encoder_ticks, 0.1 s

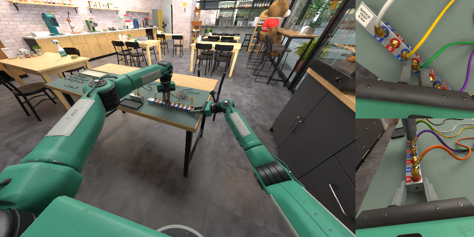R joints 57 4 -36 57 -91 65 -60, 767 90 20, 12 92 -38, 99 -13 0, 35. L joints 94 24 -94 46 -86 91 51, 798 279 50, -1 0 -100, 50 -87 0, 15. Torso joints 474. Camera 139 23 472, 74 20 -64, 26 -97 0
2697,2089,1636,2695,1012,2784,1361,35,3119,2323,977,2568,1073,3083,2633,15,474

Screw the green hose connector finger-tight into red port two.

2698,2089,1636,2692,1013,2786,1359,24,3116,2321,983,2566,1067,3085,2337,10,474
